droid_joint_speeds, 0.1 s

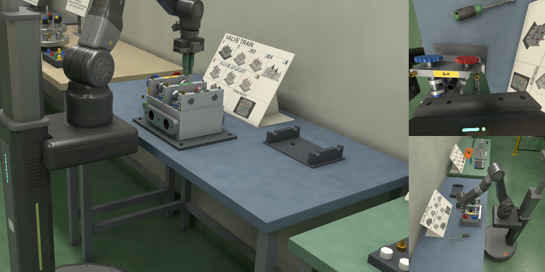R joints -18 29 97 1 53 -78, 485 75 186, 0 1 -100, 99 11 0, 9. Torso joints 545. Base. Camera -646 -1530 695, 57 74 -36, 81 -59 5

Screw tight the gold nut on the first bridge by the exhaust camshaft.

[-0.01, -0.01, 0.02, -0.01, -0.04, 2.18, 0.94, 0.000, 0.000, 0.000, 0.00]
